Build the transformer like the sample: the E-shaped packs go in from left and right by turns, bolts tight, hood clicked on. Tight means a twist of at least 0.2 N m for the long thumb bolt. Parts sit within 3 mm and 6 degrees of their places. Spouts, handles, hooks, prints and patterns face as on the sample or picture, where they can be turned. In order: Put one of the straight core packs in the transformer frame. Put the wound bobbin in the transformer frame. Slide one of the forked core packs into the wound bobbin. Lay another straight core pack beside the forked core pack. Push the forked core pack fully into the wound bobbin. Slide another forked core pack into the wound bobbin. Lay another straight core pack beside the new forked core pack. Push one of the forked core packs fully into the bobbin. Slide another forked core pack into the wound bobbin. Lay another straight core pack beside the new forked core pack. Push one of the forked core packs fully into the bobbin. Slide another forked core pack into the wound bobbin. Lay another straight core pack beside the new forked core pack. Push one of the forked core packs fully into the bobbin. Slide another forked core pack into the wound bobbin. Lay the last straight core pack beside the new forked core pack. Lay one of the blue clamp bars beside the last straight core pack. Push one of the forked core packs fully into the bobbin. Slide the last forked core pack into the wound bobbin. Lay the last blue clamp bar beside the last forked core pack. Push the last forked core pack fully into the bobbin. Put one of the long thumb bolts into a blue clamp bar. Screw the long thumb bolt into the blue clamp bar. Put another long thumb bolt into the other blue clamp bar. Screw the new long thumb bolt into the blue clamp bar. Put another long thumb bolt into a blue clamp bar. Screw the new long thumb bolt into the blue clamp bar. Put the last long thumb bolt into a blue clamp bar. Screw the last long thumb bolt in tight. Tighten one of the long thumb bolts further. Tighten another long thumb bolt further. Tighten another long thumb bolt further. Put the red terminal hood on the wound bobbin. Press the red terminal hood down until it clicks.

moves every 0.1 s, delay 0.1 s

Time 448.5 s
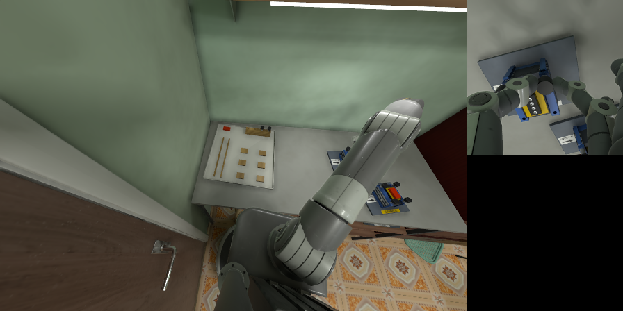C558 R681683379502600500590498457016t500479675i530594676m500519677r470594676e605584322

R498498496500554501500
R497498496500554501500
R497498497500554501500
R496498497500554501500
R496498498501554501500
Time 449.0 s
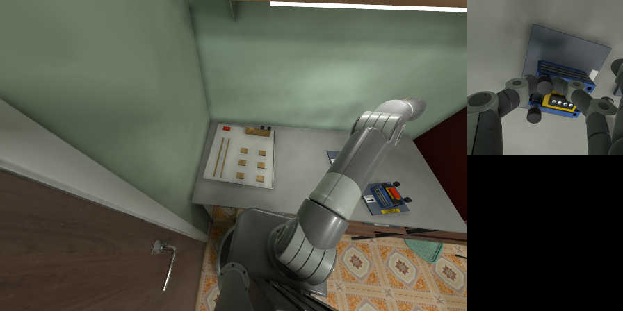C558 R682683378501600499509499400016t500479675i530594676m500518677r470594676e602587326

R496498499501554500500
R496497500501554500500
R496496501501554500500
R497495502501553500500
R497494502500547499500t500534482m500452470
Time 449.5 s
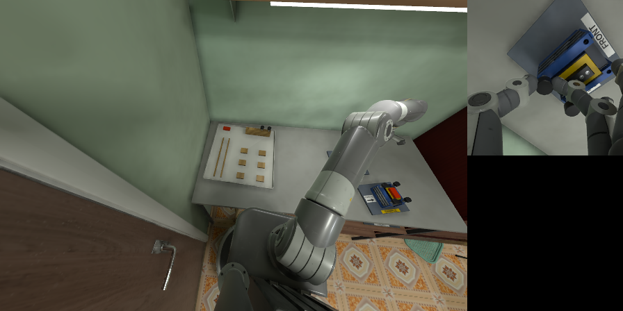C558 R681683378500600500419499442016t500479675i530594676m500518677r470594676e598590330

R498494503500526499500
R499494503501507500500
hold
hold
Rt500502498i500511494m500484493r500511494
